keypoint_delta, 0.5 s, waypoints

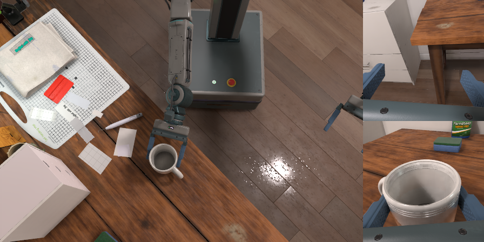R -61 1090 187, -25 29 -92, -97 0 26, 89. L 493 1009 237, -52 37 -77, -74 24 62, 110. Camera 1156, 0 96 28, 100 0 0

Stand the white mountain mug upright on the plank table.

R500512502482500505518500495 L500500500500500500500500500
